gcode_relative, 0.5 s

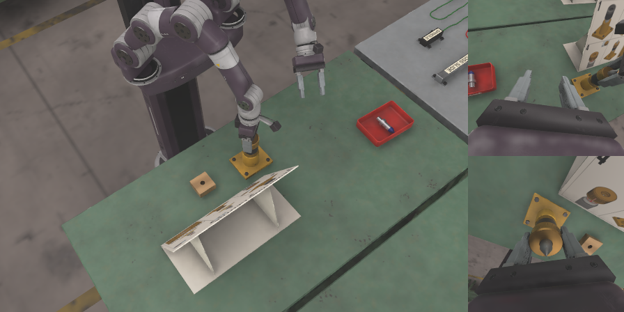R 446 -54 129, 0 0 -100, 54 -84 0, 58. L 488 180 219, 65 -41 -64, -53 -85 0, 56. Base. Camera 1102 -610 1379, -44 32 -84, 65 76 -5

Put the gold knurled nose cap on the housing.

T1 G91 G1 X0.0 Y0.0 Z0.0 A0.0 B0.0 C0.0 S72.8
